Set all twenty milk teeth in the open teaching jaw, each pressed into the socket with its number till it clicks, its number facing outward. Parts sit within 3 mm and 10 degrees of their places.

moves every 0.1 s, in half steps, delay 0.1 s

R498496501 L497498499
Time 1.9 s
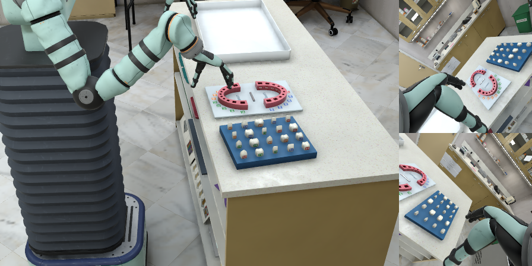C534 R507680574500600500600500505081t513490603i518589604m503590605e425677558 L482667666500600500400500495080t513510603i518411604m503411605e442653732

Lm500501500
L498496501i498500500m500516499
R497498499 Li497500500m500537488
Li496500500m501547468
Li497500500m502536463
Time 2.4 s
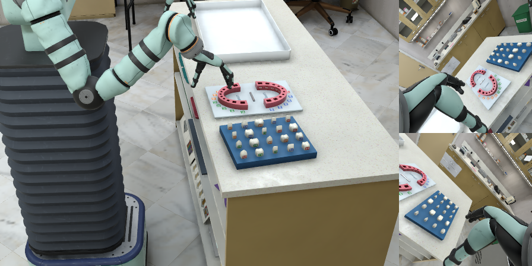C534 R507680574500600500600500505081t513490603i518589604m503590605e425677558 L482667666500600500400500495069t513510603i515411604m504447593e442653732

Lm501517472
Li499500500
Lm500502494
Lm500500496
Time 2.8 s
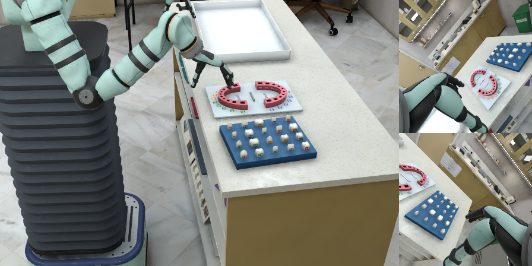C534 R507680574500600500600500505081t513490603i518589604m503590605e425677558 L482667666500600500400500495060t513511603i513411604m505464565e442653732

B501500498
B503500491
B506499482
B509498474
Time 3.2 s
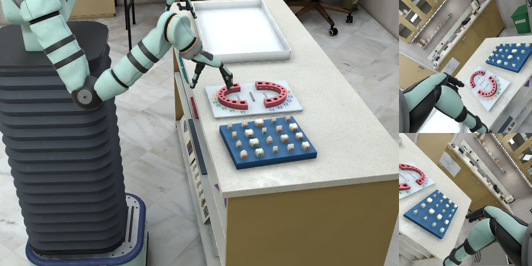C534 R506680570500600500600500502081t513490603i518589604m503590605e424677556 L484667664500600500400500498061t513511603i513411604m505463563e446653730

B511498465
B514498457
B517497450
B519496444
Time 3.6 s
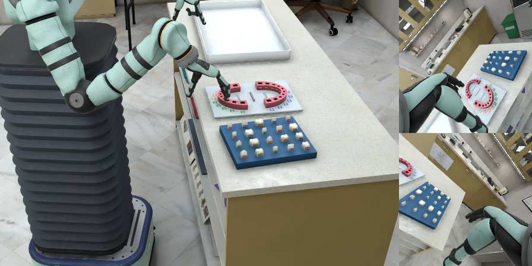C534 R503680554500600500599500489081t513490603i518589604m503590605e420677551 L493667649500600500401500511061t513511603i513411604m505463562e463653720

B520496438
B522496432
B524495428
B525494424
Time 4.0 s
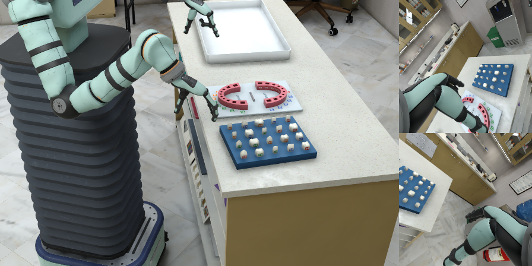C534 R493680530500600500595500469081t513490603i518589604m503590605e411677544 L503667625500600500405500531061t513511603i513411604m505463562e489653701

B526494421
B526495420
B526495420
B526494421
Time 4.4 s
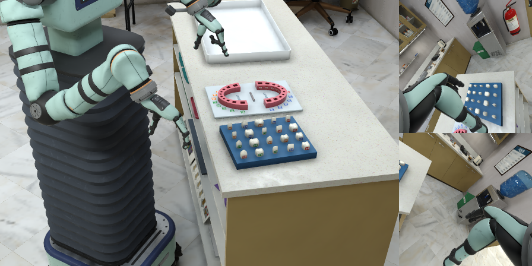C534 R476680504500600500585500447081t513490603i518589604m503590605e399677538 L508667594500600500415500553061t513511603i513411604m505463562e513653671

B526494422
B525495424
B524495428
B522495432
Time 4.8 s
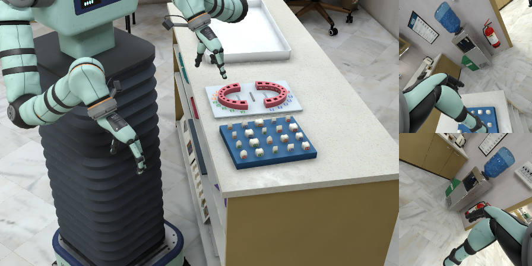C534 R453680484500600500570500428081t513490603i518589604m503590605e386677535 L506667564500600500430500572061t513511603i513411604m505463562e528653638

B520496437
B519497444
B517497451
B514497458
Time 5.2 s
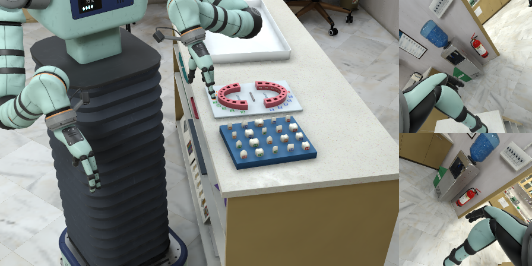C534 R433680473500600500556500417081t513490603i518589604m503590605e377677535 L499667542500600500444500583061t513511603i513411604m505463562e534652611

B511498465
B508499473
B506499482
B503499492
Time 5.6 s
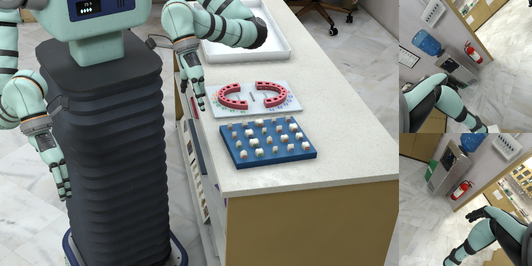C534 R423680469500600500549500413081t513490603i518589604m503590605e372677536 L494667532500600500451500587061t513511603i513411604m505463562e535653598

hold
hold
R499498503 L499498503
R501510502e498510497 L501510502e515488494
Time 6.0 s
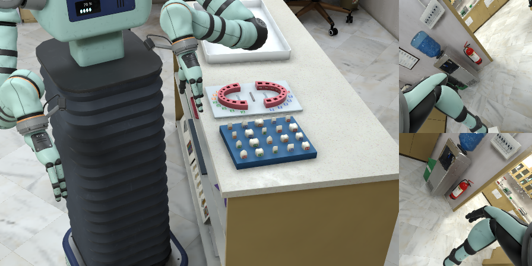C534 R422680469500600500548500412081t513490603i518589604m503590605e372677536 L494667532500600500452500588061t513511603i513411604m505463562e535653597

R500528500e494528494 L500526500e532482490
R500542500e493542493 L500542500e533490488
R500546500e491544494 L500548500e530496487
R498544501500500500500e491542494 L499544503e525498488
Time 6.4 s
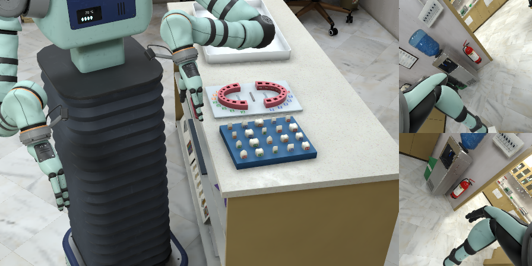C534 R422690469500600500548501412081t513490603i518589604m503590605e370685535 L494677532500600500452500587061t513511603i513411604m505463562e542650595

R498538504e490540492 L499536503e522498485
R498528504e492538488 L499528503e519494482
R499514503e493528483 L498514504e518482480
Re493510486 Le513476487
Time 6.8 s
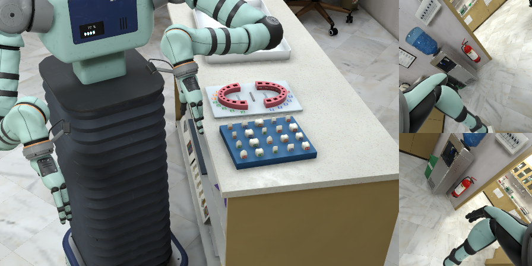C534 R422697469500600500548500412081t513490603i518589604m503590605e368693532 L494684532500600500452500587061t513511603i513411604m505463562e546649591

hold
hold
R498498504
L499498503
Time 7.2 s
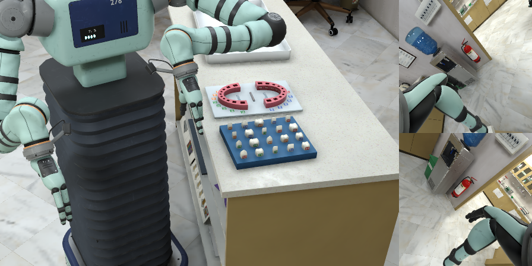C534 R422696469500600500548500412081t513490603i518589604m503590605e367693532 L494684532500600500452500587061t513511603i513411604m505463562e547647591

hold
L504502502503504498500
L508506504507508493500
L511510509514514488500
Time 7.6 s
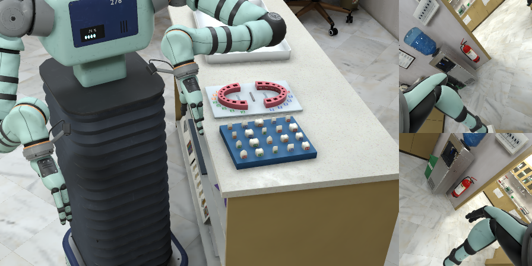C534 R422697469500600500548501412081t513490603i518589604m503590605e367693532 L495685532503600503454499589061t513511603i513411604m505463562e547647591

L517514510520520484500e498504501
L522518512527528479500e498508501
L527520515533536478500e499508503
L532522519539542476500e499506503
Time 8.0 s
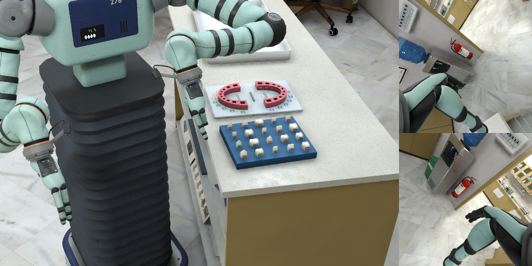C534 R422697469500600500548501412081t513490603i518589604m503590605e367693532 L501689535520596520473485595061t513511603i513411604m505463562e547647592

L537524523544548475500e499504503
L540524524548554478500e499506503
L543522524554560480500e499508503
L544520526558566485500e499506503
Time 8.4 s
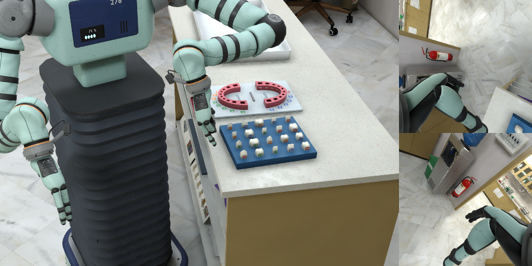C534 R422697469500600500548500412081t513490603i518589604m503590605e367693532 L511694541548578539507452587061t513511603i513411604m505463562e547649592

L546520525559572491500e501506504
L546520525561576497500e498510504
L546518522563580504500e498508504
L544518519561582512500e499506503
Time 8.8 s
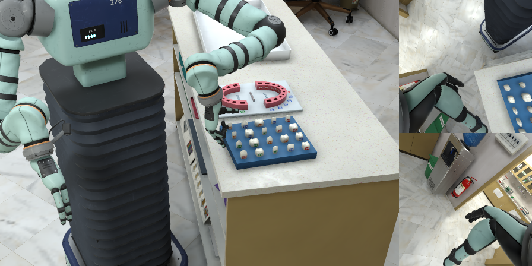C534 R422697469500600500548500412081t513490603i518589604m503590605e367693532 L522698546573559536545420540061t513511603i513411604m505463562e547650594

L540520516559582520500e499506503
L537522516555582528500e499508503
L533522514551580536500e498508504
L528524513547578541500e498508504
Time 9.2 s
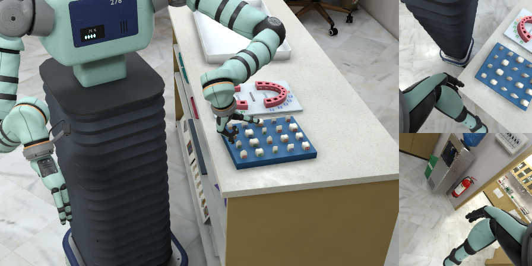C534 R422697469500600500548501412081t513490603i518589604m503590605e367693532 L531704548575564513565430470061t513511603i513411604m505463562e547652595

L522524512542574544500e498506501
L518524512536570546500e499508503
L513522513528564549500e501506504
L511520512524558549500e498506504
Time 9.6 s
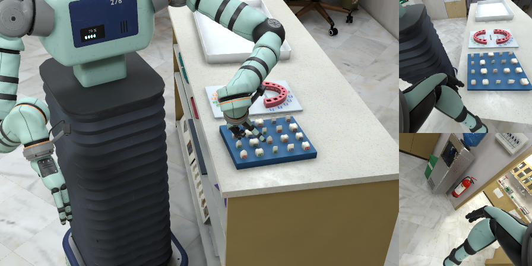C534 R422697469500600500548501412081t513490603i518589604m503590605e367693532 L534710550551586499554468422061t513511603i513411604m505463562e547653596

L507518510520552547500e497506502
L502516511515546543500e498506501
L501514512510538539500e499506503
L500510510506532534500e499504503
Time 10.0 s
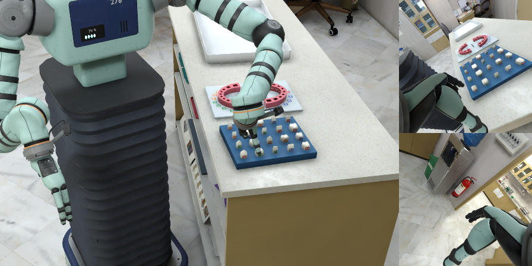C534 R422697469500600500548501412081t513490603i518589604m503590605e367693532 L534715552518598498529493405061t513511603i513411604m505463562e547654597

L498506508505526528500e500502500
L497504507505518521500
L498500504502512513500
L498498501
